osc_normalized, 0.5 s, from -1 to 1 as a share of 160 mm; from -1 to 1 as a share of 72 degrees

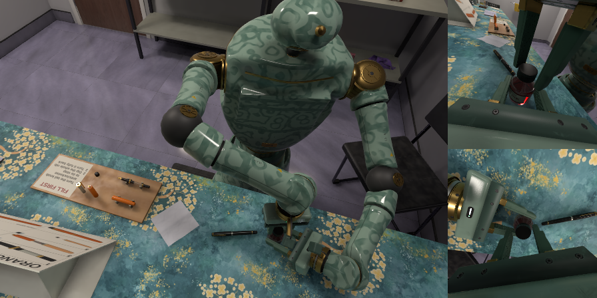R 522 1 835, 1 1 -100, 11 -99 -1, 42. L 523 -3 792, -54 -78 -31, -82 57 0, 45. Base. Camera 813 -162 1563, -62 0 -79, -4 100 3

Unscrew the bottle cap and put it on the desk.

[0.005, 0.001, 0.004, 0.009, -0.004, -0.823, 0.24, 0.000, 0.000, 0.000, 0.000, 0.000, 0.000, 0.35, 0.000, 0.000, 0.000]
